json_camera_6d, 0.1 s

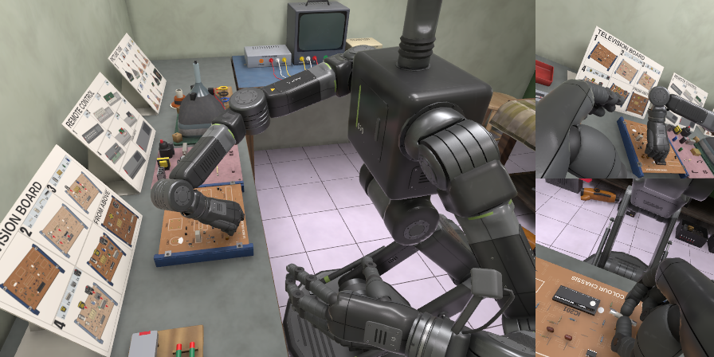R -108 122 910, -3 55 83, 99 -7 8, 0, tips 18 37 106, 19 53 108, 7 45 63, -10 43 56, -22 42 51. L 93 132 500, -23 -34 91, 97 -8 22, 96, tips 15 12 123, 21 -106 124, 4 -106 125, -13 -107 122, -28 -104 102. Base. Camera 685, -1 -80 -60
{"right": {"position": [-0.108, 0.122, 0.910], "rotation": [-0.106, -0.832, 0.544, 0.994, -0.071, 0.084], "gripper": 0.000, "thumb": [0.018, 0.037, 0.106], "index": [0.019, 0.053, 0.108], "middle": [0.007, 0.045, 0.063], "ring": [-0.010, 0.043, 0.056], "little": [-0.022, 0.042, 0.051]}, "left": {"position": [0.093, 0.132, 0.500], "rotation": [-0.002, -0.936, -0.353, 0.973, -0.083, 0.217], "gripper": 0.096, "thumb": [0.015, 0.012, 0.123], "index": [0.021, -0.106, 0.124], "middle": [0.004, -0.106, 0.125], "ring": [-0.013, -0.107, 0.122], "little": [-0.028, -0.104, 0.102]}, "base": [0.000, 0.000, 0.000]}

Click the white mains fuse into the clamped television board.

{"right": {"position": [-0.106, 0.140, 0.901], "rotation": [-0.112, -0.837, 0.536, 0.993, -0.073, 0.094], "gripper": 0.000, "thumb": [0.019, 0.044, 0.103], "index": [0.020, 0.045, 0.103], "middle": [0.007, 0.045, 0.063], "ring": [-0.010, 0.044, 0.055], "little": [-0.021, 0.041, 0.051]}, "left": {"position": [0.093, 0.132, 0.500], "rotation": [-0.001, -0.936, -0.351, 0.973, -0.082, 0.217], "gripper": 0.096, "thumb": [0.015, 0.012, 0.123], "index": [0.021, -0.106, 0.124], "middle": [0.004, -0.106, 0.125], "ring": [-0.013, -0.107, 0.122], "little": [-0.028, -0.104, 0.102]}, "base": [0.000, 0.000, 0.000]}
